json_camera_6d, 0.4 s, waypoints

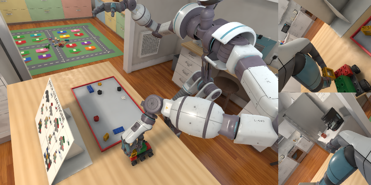R -249 -550 1043, -29 79 -54, -96 -21 21, 119, tips 21 -14 152, 30 130 154, 6 130 155. L -27 277 703, 4 90 43, 84 -26 48, 13, tips 21 -35 153, 23 -81 155, 9 -55 79. Base. Camera 783, 10 -73 -67
{"right": {"position": [-0.249, -0.550, 1.043], "rotation": [-0.053, -0.573, -0.818, -0.957, -0.206, 0.206], "gripper": 0.119, "thumb": [0.021, -0.014, 0.152], "index": [0.030, 0.130, 0.154], "middle": [0.006, 0.130, 0.155]}, "left": {"position": [-0.027, 0.277, 0.703], "rotation": [-0.543, -0.339, 0.768, 0.839, -0.263, 0.477], "gripper": 0.013, "thumb": [0.021, -0.035, 0.153], "index": [0.023, -0.081, 0.155], "middle": [0.009, -0.055, 0.079]}, "base": [0.000, 0.000, 0.000]}

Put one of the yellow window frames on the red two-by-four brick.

{"right": {"position": [-0.250, -0.550, 1.043], "rotation": [-0.053, -0.573, -0.818, -0.957, -0.206, 0.206], "gripper": 0.119, "thumb": [0.021, -0.014, 0.152], "index": [0.030, 0.130, 0.154], "middle": [0.006, 0.130, 0.155]}, "left": {"position": [-0.027, 0.278, 0.704], "rotation": [-0.547, -0.331, 0.769, 0.836, -0.272, 0.477], "gripper": 0.000, "thumb": [0.023, -0.053, 0.148], "index": [0.025, -0.064, 0.150], "middle": [0.009, -0.055, 0.079]}, "base": [0.000, 0.000, 0.000]}
